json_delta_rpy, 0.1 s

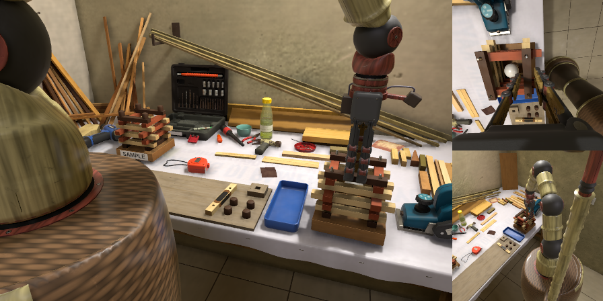R 323 -533 173, 0 0 -100, -93 36 0, 33. Base. Camera -325 -288 503, 92 6 -40, 5 -100 -3

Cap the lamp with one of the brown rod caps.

{"arm": {"position": {"x": 0.0, "y": 0.8, "z": 10.8}, "rotation": {"roll": -0.4, "pitch": 0.1, "yaw": -1.0}}}
